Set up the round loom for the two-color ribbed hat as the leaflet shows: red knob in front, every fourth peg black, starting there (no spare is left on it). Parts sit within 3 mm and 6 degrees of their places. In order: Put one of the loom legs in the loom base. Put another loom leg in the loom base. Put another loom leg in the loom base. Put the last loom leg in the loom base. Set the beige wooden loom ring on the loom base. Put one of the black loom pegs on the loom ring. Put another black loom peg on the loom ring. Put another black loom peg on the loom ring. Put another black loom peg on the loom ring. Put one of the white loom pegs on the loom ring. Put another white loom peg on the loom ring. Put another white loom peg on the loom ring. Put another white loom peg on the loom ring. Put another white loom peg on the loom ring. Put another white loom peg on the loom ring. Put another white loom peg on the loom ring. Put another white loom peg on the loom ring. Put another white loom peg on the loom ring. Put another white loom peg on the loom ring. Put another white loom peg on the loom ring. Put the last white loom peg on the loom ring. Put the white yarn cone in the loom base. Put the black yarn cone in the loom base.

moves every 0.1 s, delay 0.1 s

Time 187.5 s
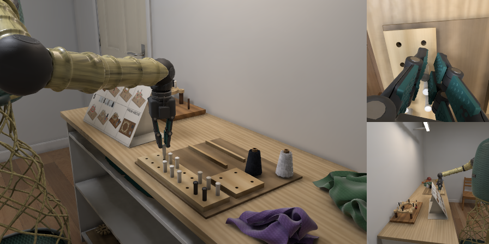C519 R482608518500600500597499524013e421529416

R500451501e496503498
R500447503e502498501
R502448507e511491505
R507454518
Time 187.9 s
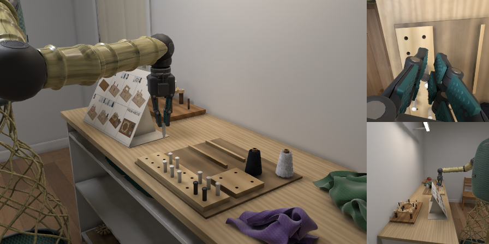C519 R482588518501600501597499524013e419531415

R511463530
R512478535
R512492534
R511498533
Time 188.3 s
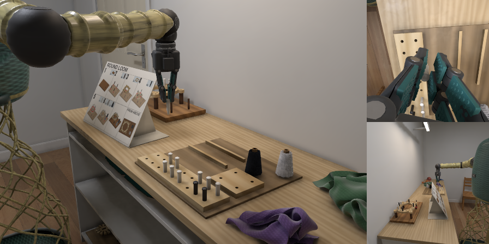C519 R487573529500600499597500524013e433512421

R510499536e533443533
R510500539
R509500543
R508499548501501500500
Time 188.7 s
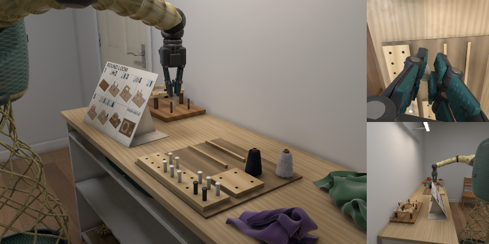C519 R491573544500600499597500524013e448486436

R506500553
R504500555e528470557
R503500555e525478557
R501500554e522483556
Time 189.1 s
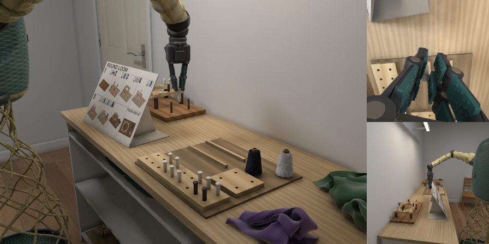C519 R495573566500600499597501523013e462468460

R500500554e519485555
R499501554501501499500e516489554
R497500555e514491554
R495500554e512494553
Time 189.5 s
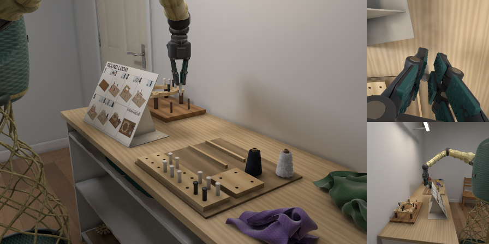C519 R495573590500600499597500523013e471461485

R495500554e510496553
R495501555e508498553
R494501555501501500500e505498552
R494501554e503500551
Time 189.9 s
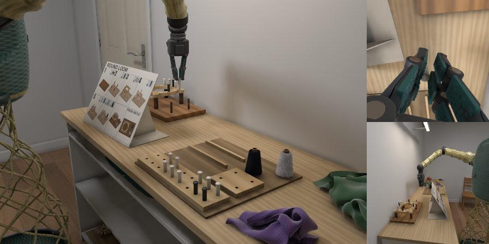C519 R493573613500600499597500523013e476459508

R493500554e502503550
R492500554e500504550
R492501554e498504550
R491501553e496505549
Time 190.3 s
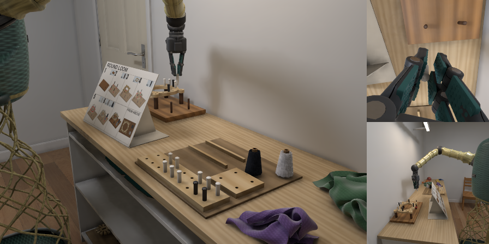C519 R491574637500600500598501522013e477460531

R489500553e494505548
R488500553501501499500e493508548
R486501552e491508547
R484501551e489508546
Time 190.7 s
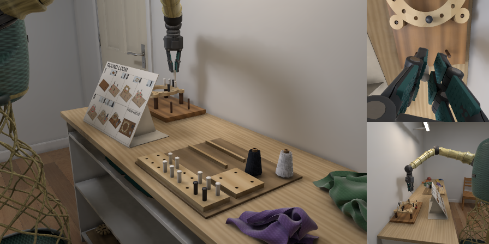C519 R486574660500600500598500521013e475463553

R483501551e488511546
R481500551e486511545
R478501549500501500500e484511544
R476500548e482510543
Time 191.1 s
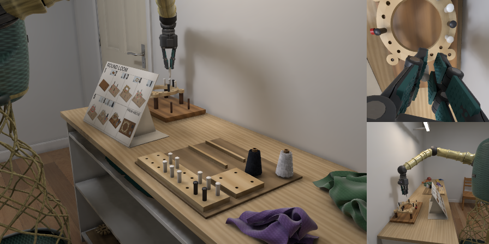C519 R479574683500600500598500521013e470467573

R475502546e480509541
R473506544e479510539
R476510537e482513533
R484515523e489514521
